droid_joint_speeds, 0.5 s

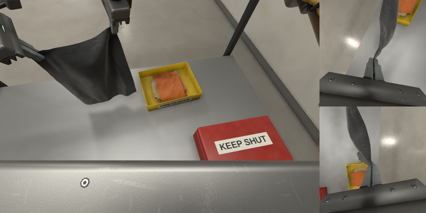R joints 119 -11 -100 73 -65 18 64, 555 145 392, 26 27 -93, 84 41 35, 2. L joints 138 61 -116 134 -75 8 96, 453 359 372, 39 -7 -92, -84 -43 -32, 2. Torso joints 794. Base. Head 0 61. Camera 116 1 672, 48 0 -88, 0 -100 0

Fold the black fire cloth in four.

[-0.02, 0.01, -0.01, -0.01, 0.01, 0.01, -0.03, 1.00, 0.11, -0.10, -0.09, 0.01, -0.01, 0.04, 0.05, 1.00, 0.000, 0.000, 0.000, 0.000, 0.00, 0.00]
